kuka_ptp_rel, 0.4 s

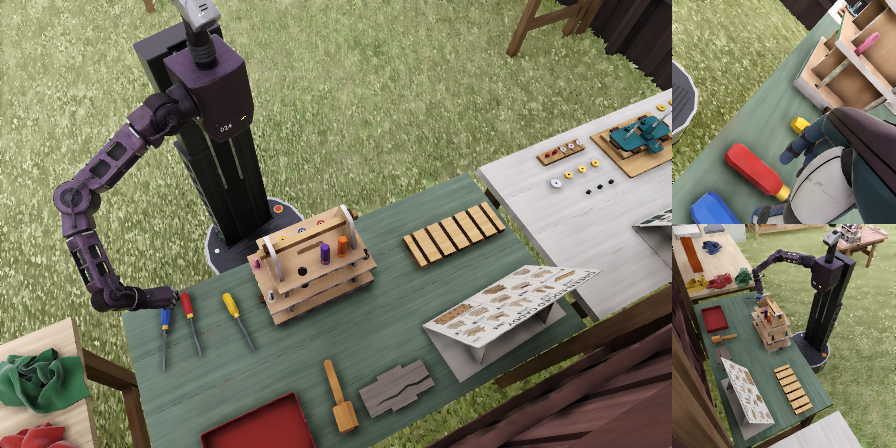R joints 17 79 -44 70 -50 66 73, 342 -450 81, 0 0 -100, 28 96 0, 27, tips 13 12 105, 13 67 106, 6 36 62, -8 34 55, -18 33 50. Torso joints 766. Base. Camera 982 -358 1300, -37 33 -87, 65 76 1

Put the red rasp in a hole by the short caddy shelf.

PTP_REL {A1 -0.52, A2 -0.10, A3 -0.20, A4 0.79, A5 0.04, A6 -1.04, A7 0.17}
GRIP(26.8)
